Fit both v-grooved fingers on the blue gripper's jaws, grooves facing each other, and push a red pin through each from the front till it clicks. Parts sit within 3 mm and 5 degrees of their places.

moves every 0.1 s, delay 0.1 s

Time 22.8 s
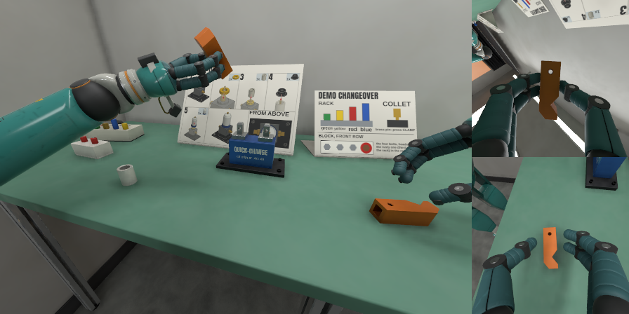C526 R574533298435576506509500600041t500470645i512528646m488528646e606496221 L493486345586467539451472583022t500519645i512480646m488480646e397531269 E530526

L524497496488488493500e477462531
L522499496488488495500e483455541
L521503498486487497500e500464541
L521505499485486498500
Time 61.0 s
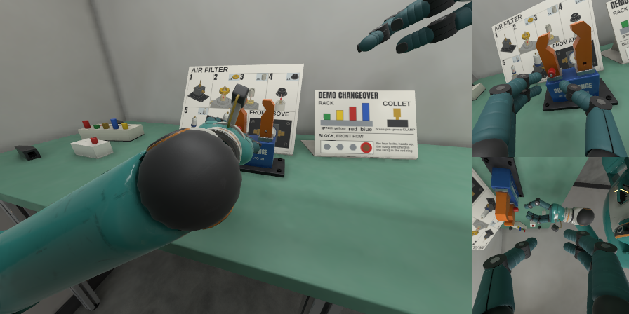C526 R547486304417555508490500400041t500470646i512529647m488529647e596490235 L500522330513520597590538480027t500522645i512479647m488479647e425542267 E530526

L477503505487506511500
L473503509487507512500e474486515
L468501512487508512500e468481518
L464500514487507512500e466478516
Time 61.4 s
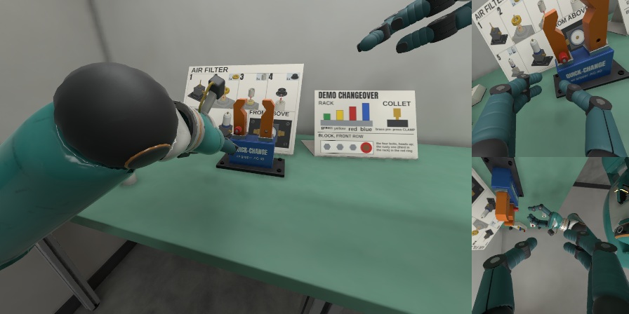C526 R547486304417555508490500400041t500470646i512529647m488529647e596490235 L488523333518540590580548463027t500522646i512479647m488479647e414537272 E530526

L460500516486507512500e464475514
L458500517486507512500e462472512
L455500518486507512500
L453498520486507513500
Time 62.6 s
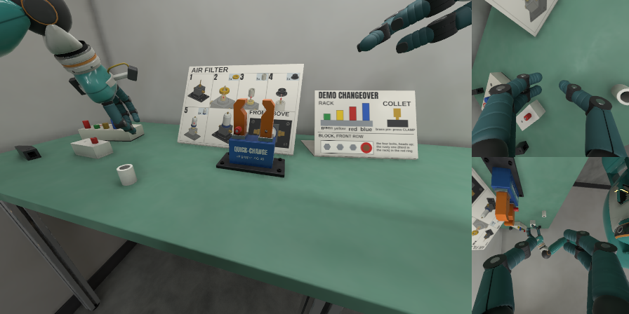C526 R547486304417555508490500400041t500470646i512529647m488529647e596490235 L427522357504589545532541415027t500522646i512479647m488479647e378498280 E530526

L453498516487507513500
L456499513487507512500
L459500511487508512500
L462501509487508513500
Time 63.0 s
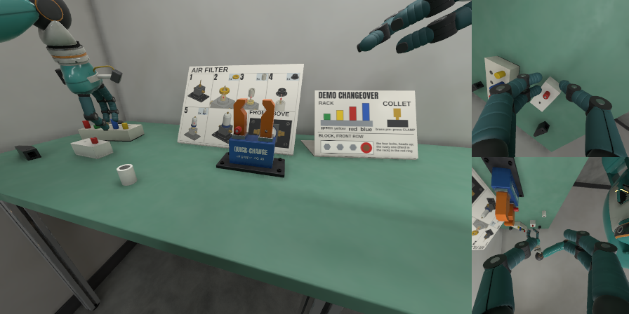C526 R547486304417555508490500400041t500470646i512529647m488529647e596490235 L407521363491596526516527405027t500522646i512479647m488479647e377487285 E530526

L468502506488507512500
L475504503490505510500
L483506501493504507500
L490507500495503505500
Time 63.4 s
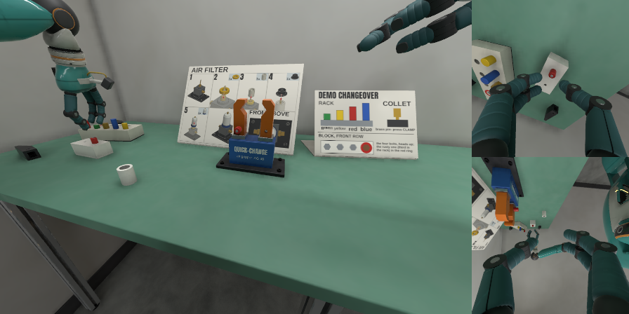C526 R547486304417555508490500400041t500470646i512529647m488529647e596490235 L396523364479597513504514401027t500522646i512479647m488479647e379481289 E530526

L495507500
L499505500
hold
hold
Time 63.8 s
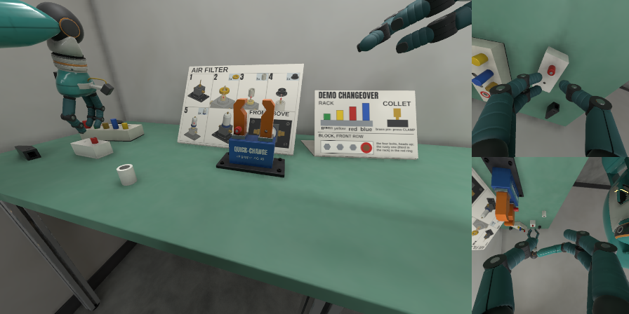C526 R547486304417555508490500400041t500470646i512529647m488529647e596490235 L395525364477597511503512401027t500522646i512479647m488479647e379482290 E530526

hold
L500504500t500498500i500501500m500502500
L500508499t500492497i500505498m500506498
L500514499t500497499i500502499m500502499
L500517500t500492497i500506498m500506498
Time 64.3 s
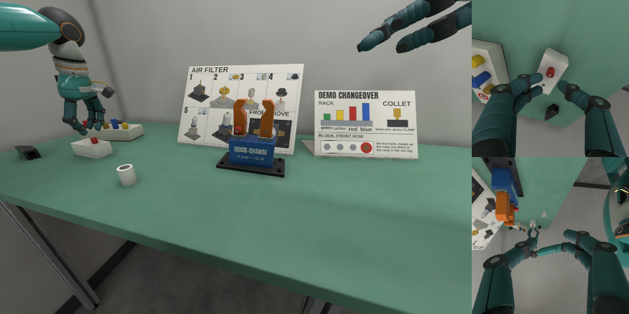C526 R547486304417555508490500400041t500470646i512529647m488529647e596490235 L395528364477597511503512401018t500517644i512482645m488482646e379483289 E530526

L500517500t500501501i500500501m500500501
L500514500t500496499i500503499m500504499
L500510500t500504502i500497501m500497501
L500506500i500498501m500498501
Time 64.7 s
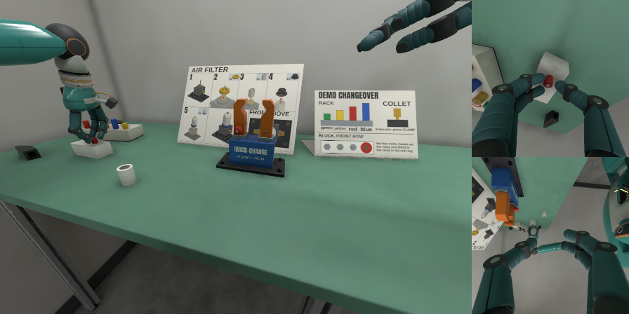C526 R547486304417555508490500400041t500470646i512529647m488529647e596490235 L395535364477597511503512401015t500515644i512484645m488484645e380486289 E530526

L500503500
hold
Lt500503501
hold
Lt500499501i500504500m500504500
Lt500497501m500505500
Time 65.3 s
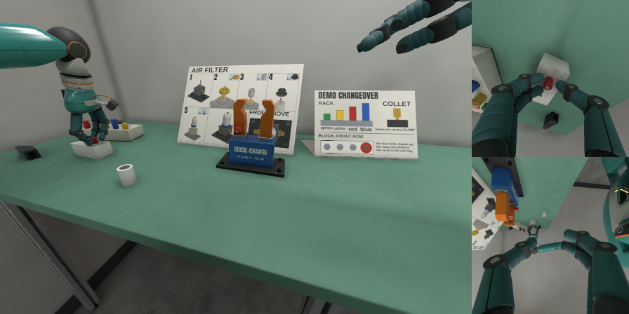C526 R547486304417555508490500400041t500470646i512529647m488529647e596490235 L395535364477597511503512401018t500517645i512482646m488482647e380487289 E530526

Li500505500m500505500
L499502500t500496501i500505500m500505500
Lt500496500i500505500m500505500
Lt500496500i500505500m500500499
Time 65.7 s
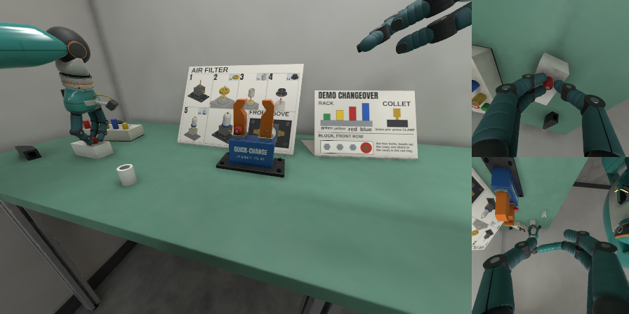C526 R547486304417555508490500400041t500470646i512529647m488529647e596490235 L395535364477597511503512401009t500513645i512487647m488487647e380486289 E530526

Lt500499500i500501500m500502499
Lt500490495i500508496m500510496
Lt500480489i500516492m500518492
Lt500474484i500521489m500523489
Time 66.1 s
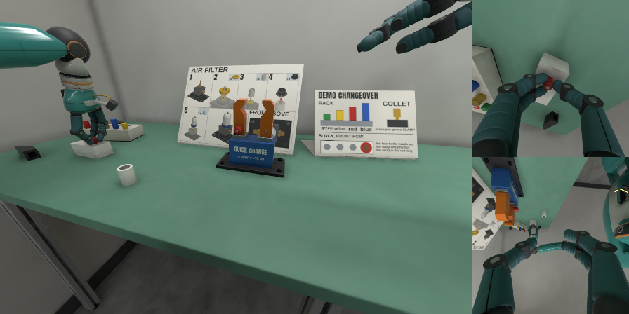C526 R547486304417555508490500400041t500470646i512529647m488529647e596490235 L395535364477597511503512401005t500511644i512489646m488489646e380487288 E530526

Lt500475486m500521490
Lt500476486
L500500500
L500497500
L500492500
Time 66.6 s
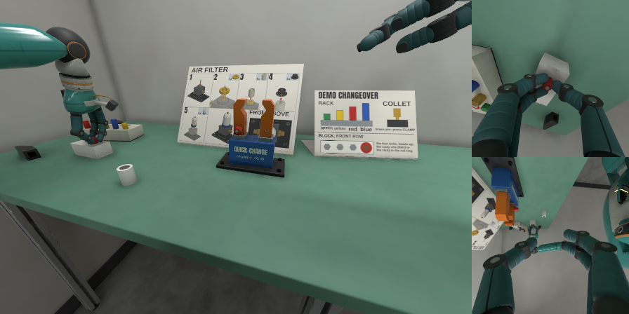C526 R547486304417555508490500400041t500470646i512529647m488529647e596490235 L395535364477597511503512401003t500510644i512489646m488490646e380486288 E530526

L500483500t500481490i500516492m500516493
L500478501501499500500t500484492i500514494m500514494
L502477504504498499500
L505478507506496499500
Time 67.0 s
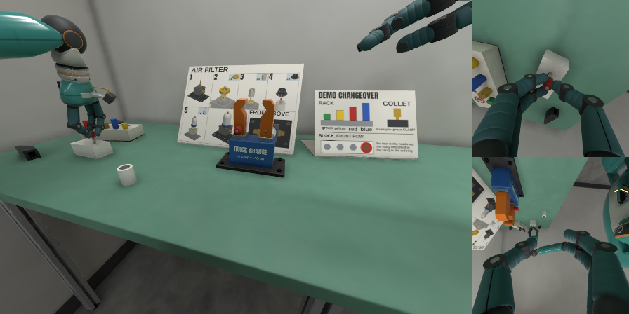C526 R547486304417555508490500400041t500470646i512529647m488529647e596490235 L395528364477597512504513401004t500510644i512489646m488489646e379483289 E530526

L510481509510494498500
L515485509514492496500
L522490505515491495500
R500500500 L527494500515491495500
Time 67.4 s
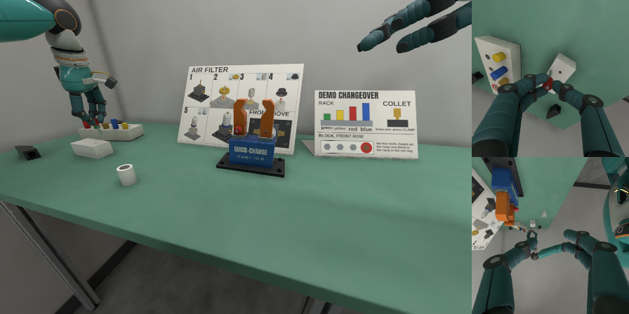C526 R547486304417555508490500400041t500470646i512529647m488529647e596490235 L400520368480594526514529405004t500510644i512489646m488489646e378484288 E530526

L533498493516492495500
L538502488516492494500
L543504483515492493500e500519492
L546506480515492492500
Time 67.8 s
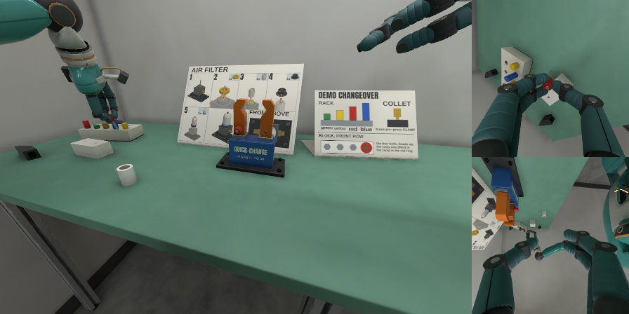C526 R547486304417555508490500400041t500470646i512529647m488529647e596490235 L415520365483588545529548417004t500510644i512489646m488489646e378491284 E530526

L547508477514493492500
L548510475513493492500
L548509474513494492500
L548510473512495491500
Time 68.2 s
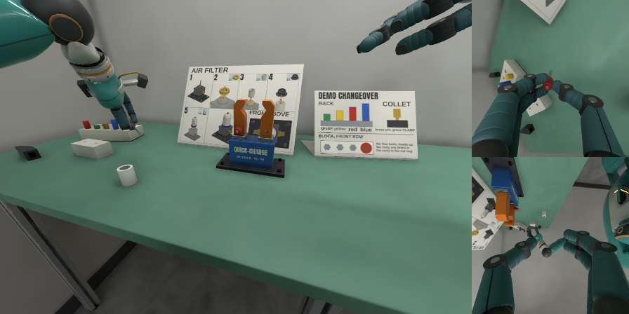C526 R547486304417555508490500400041t500470646i512529647m488529647e596490235 L435523355486578561543560433004t500510644i512489646m488489646e383503284 E530526

L547510473512495491500
L548510473512495491500e528529506
L548510473511495491500e532529506
L547510473511496491500e536530504
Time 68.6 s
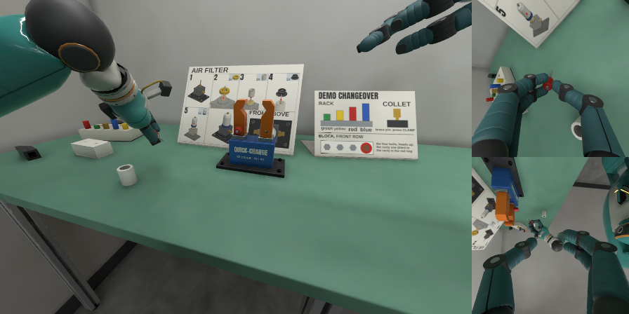C526 R547486304417555508490500400041t500470646i512529647m488529647e596490235 L456527343491567573556564448004t500510644i512489646m488490646e395515286 E530526

L548509474512496491500e539530501
L547509474511496491500e541529498
L548507475512497489500
L549507475512498489500e545534481
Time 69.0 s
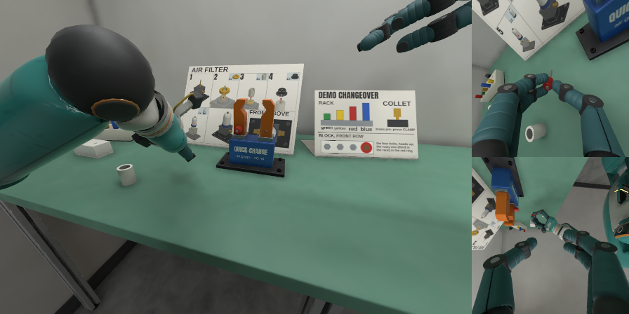C526 R547486304417555508490500400041t500470646i512529647m488529647e596490235 L476530332495555583568563463004t500510644i512489646m488490646e412528285 E530526

L549505477513498488500e547539467
L547502478513497487500t500482491i500515494m500515493e545537458
L544499482513498487500t500479489i500517492m500517492e539528458
L541497487514499487500t500477487i500519491m500519491e533520461
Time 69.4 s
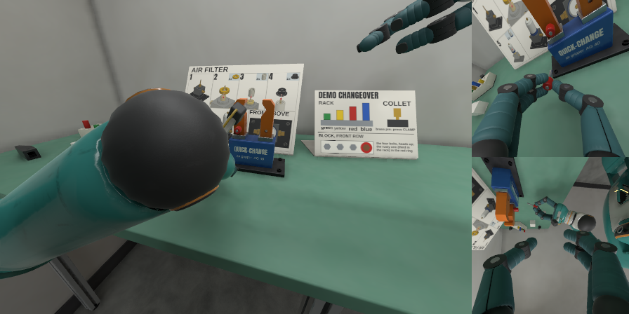C526 R547486304417555508490500400041t500470646i512529647m488529647e596490235 L497532323500540592580555476004t500510644i512489646m488490646e432542269 E530526

L536493493514500486500t500476486i500520490m500520490e526513470
L532490498513500486500e520506486
L526488504512501487500t500479488i500518491m500519491e514500500
L520487509510501489500t500481490i500516493m500517493e509497507
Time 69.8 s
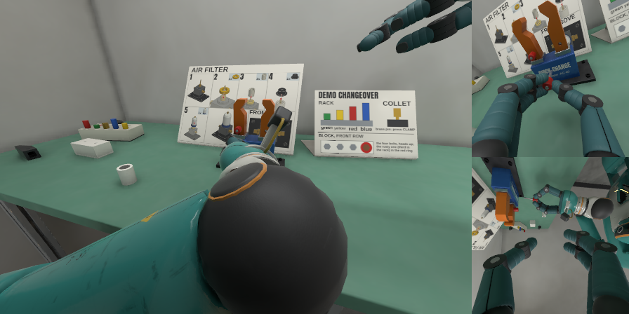C526 R547486304417555508490500400041t500470646i512529647m488529647e596490235 L512528320505521598590541487003t500509644i512489646m488490646e441546262 E530526

L512490511507501492500t500484492i500514494m500514494e505497508
L507493511504501495500e503497507
L504498508e501498505
L502499505501500499500
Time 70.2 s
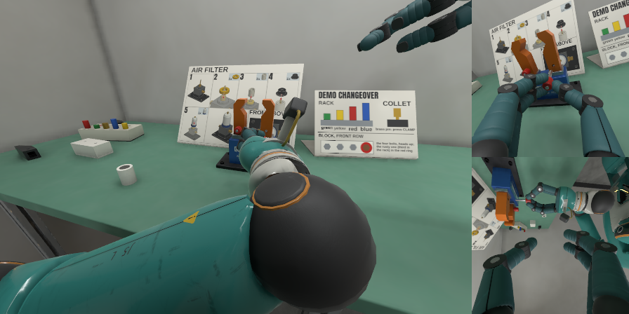C526 R547486304417555508490500400041t500470646i512529647m488529647e596490235 L517524325508511599594533489004t500510644i512489646m488489646e443545264 E530526

hold
hold
hold
L500500502499501500500
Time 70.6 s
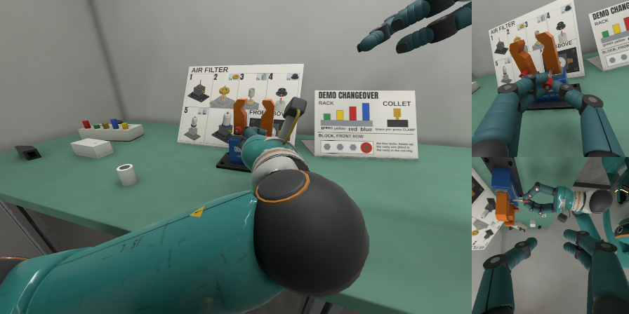C526 R547486304417555508490500400041t500470646i512529647m488529647e596490235 L518524325508510599594532489004t500510644i512489646m488489646e443544265 E530526

L500500505
L501499507499502501500
L502500509499502501500
L502500509
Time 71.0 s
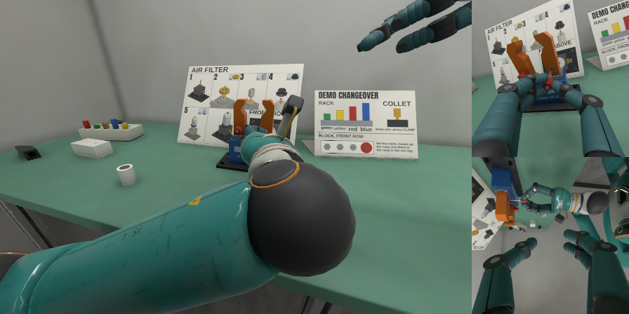C526 R547486304417555508490500400041t500470646i512529647m488529647e596490235 L518524328510512599593533487004t500510644i512489646m488489646e443544266 E530526

L502500509
L502500507
L501500505
hold
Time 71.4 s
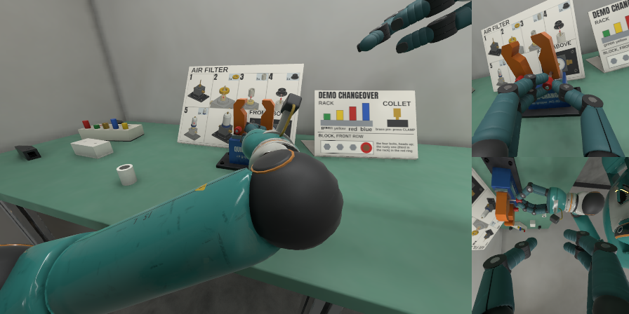C526 R547486304417555508490500400041t500470646i512529647m488529647e596490235 L519524331510512599593533486004t500510644i512489646m488489646e443543267 E530526

hold
L500500500
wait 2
L501500502
L501500504
L502501508
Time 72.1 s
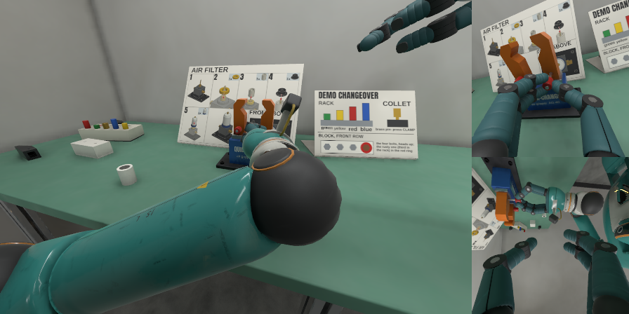C526 R547486304417555508490500400041t500470646i512529647m488529647e596490235 L519524332510512599593533486003t500510644i512489646m488489646e443543268 E530526

L502501512t500482491i500515493m500515493
L503500515t500480489i500517492m500517492e502495510
L504500516t500477487i500519491m500520491
L503500517t500477486i500520490m500520490
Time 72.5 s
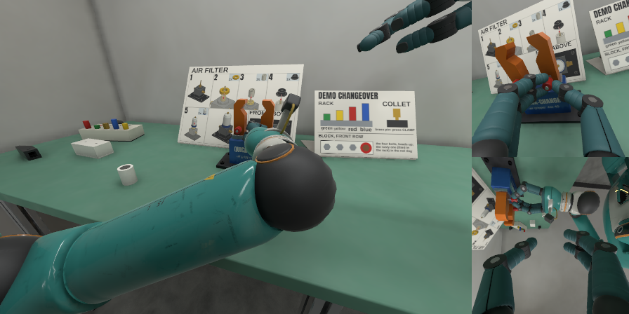C526 R547486304417555508490500400041t500470646i512529647m488529647e597490235 L520524336510512599593533486003t500509644i512489646m488490646e444542271 E530526

L503501514
L501501510
hold
hold
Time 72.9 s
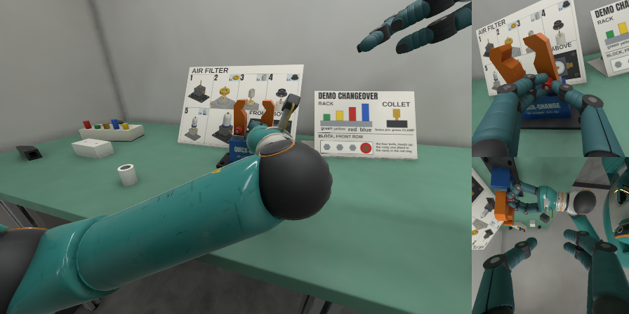C526 R547486304417555508490500400041t500470646i512529647m488529647e596490235 L521524338510512599594533486003t500509643i512489645m488490646e445542272 E530526

hold
L500500506
L500500504
L499500502
L499500500
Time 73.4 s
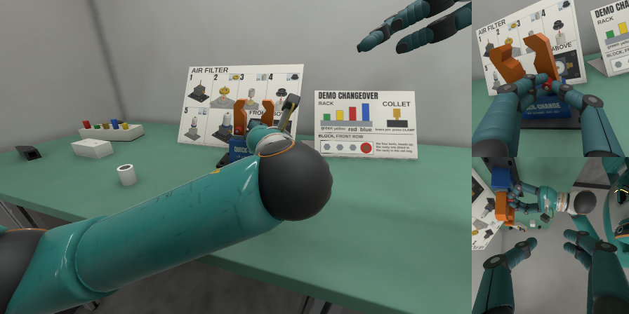C526 R547486304417555508490500400041t500470646i512529647m488529647e596490235 L521524338510512599593533486003t500509643i512489645m488490646e445542271 E530526

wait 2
Lt500484492i500514494m500514494
L500501501t500494497i500505498m500505498
Lt500501500i500499500m500499500
L499500500t500502500i500498500m500498500
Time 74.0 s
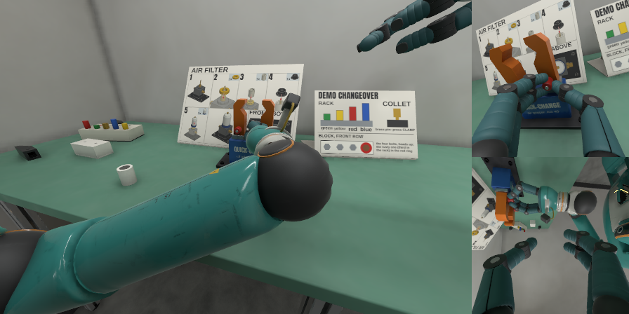C526 R547486304417555508490500400041t500470646i512529647m488529647e596490235 L521524337510512599593533486005t500511644i512488646m488489646e445542271 E530526

L498500497t500503500i500497500m500497500
L496498493t500503500i500496500m500496500
L491492484t500514501i500486500m500485500e494502496
L485486476t500524500i500482500m500481500e491503494
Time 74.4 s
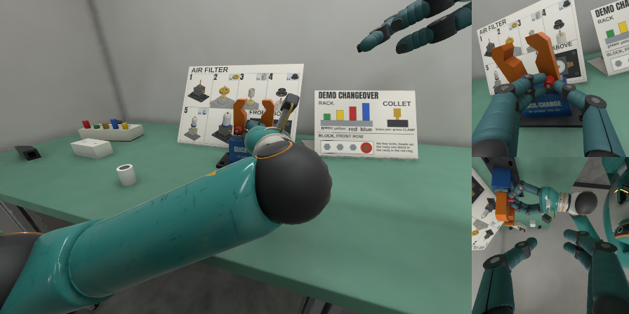C526 R547486304417555508490500400041t500470646i512529647m488529647e596490235 L519523335510512599593533486013t500515644i512484646m488485646e443542269 E530526

L480479471t500520501i500485501e489505491
L477475470t500510500m500491500e491505490
L480479474t500501500e493504491
L485485482t500499500e496502494
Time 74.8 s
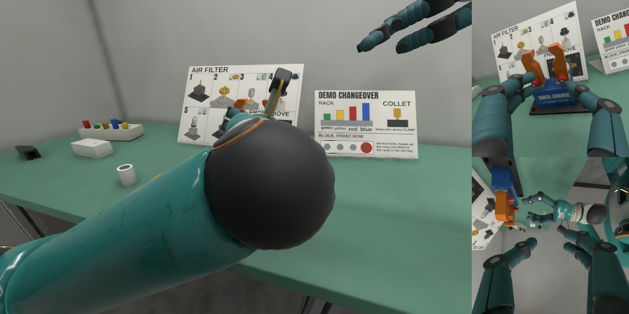C526 R547486304417555508490500400041t500470646i512529647m488529647e596490235 L511514323511512599593533486050t500535645i512468647m488468646e439544265 E530526

L492492491
hold
hold
hold
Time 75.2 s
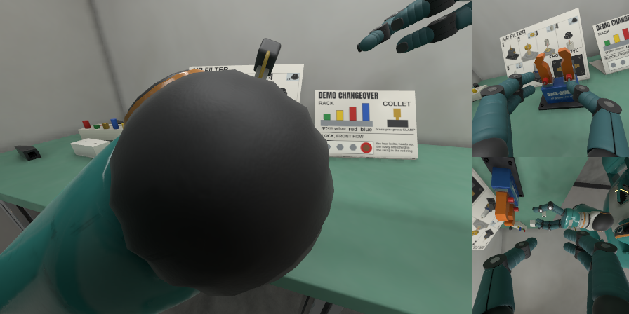C526 R547486304417555508490500400041t500470646i512529647m488529647e596490235 L508512320510512599593533486050t500534645i512468647m488468646e439545265 E530526

hold
hold
hold
hold
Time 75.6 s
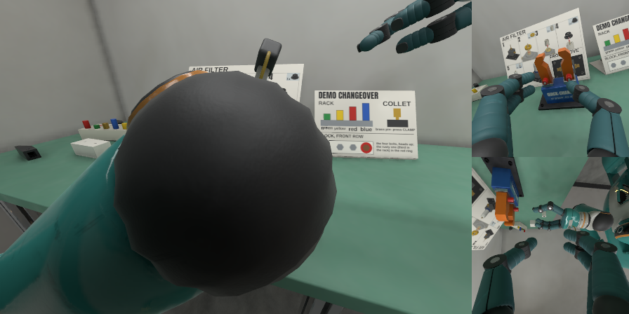C526 R547486304417555508490500400041t500470646i512529647m488529647e596490235 L508512320510512599593533486050t500534645i512468647m488468646e439545265 E530526

hold
hold
